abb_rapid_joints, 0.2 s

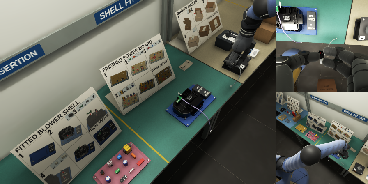R joints -1 147 -44 113 -28 38 -137, 424 -786 1059, 1 0 -100, -35 -94 0, 6, tips 0 -16 158, 15 12 160, -15 12 160. Torso joints 608. Base. Camera 481 75 1804, 32 -54 -78, -90 -43 -7
MoveAbsJ [-1.5,147.1,-43.5,112.8,-28.1,37.7,-136.6], vmax, fine, tool0;
g_MoveTo 5.5;
Set_thumb [0.0,-15.9,158.4];
Set_index [15.2,12.1,160.2];
Set_middle [-15.2,12.2,160.0];
Set_torso [608.4];
Set_base [0.0,0.0,0.0];

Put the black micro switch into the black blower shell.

MoveAbsJ [5.9,147.1,-43.1,117.7,-35.8,37.0,-139.0], vmax, fine, tool0;
g_MoveTo 0.0;
Set_thumb [0.0,-9.8,154.6];
Set_index [15.2,6.2,157.1];
Set_middle [-15.2,6.2,156.9];
